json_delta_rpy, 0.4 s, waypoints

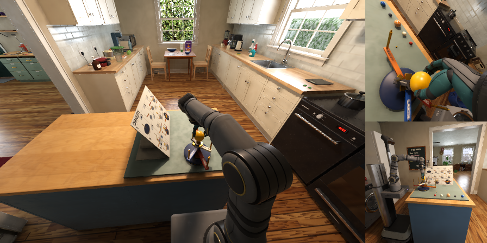R 453 27 1032, -3 17 -99, 17 -97 -17, 45, tips 12 11 105, 21 68 105, 6 68 105. Base. Head -5 39. Camera 24 152 1478, 77 -7 -63, -9 -100 0

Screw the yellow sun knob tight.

{"arm": {"position": {"x": -2.0, "y": 0.2, "z": -2.0}, "rotation": {"roll": 0.4, "pitch": 0.1, "yaw": -51.0}, "grip": 0.38, "thumb": {"thumb_x": 3.5, "thumb_y": 16.0, "thumb_z": -2.2}, "index": {"index_x": -1.9, "index_y": -8.3, "index_z": -0.8}, "middle": {"middle_x": 0.0, "middle_y": -7.8, "middle_z": -1.1}}, "base": {"forward": 0.8, "left": 0.1, "turn_left": 0.0}, "head": {"pan": 0.1, "tilt": 0.0}}
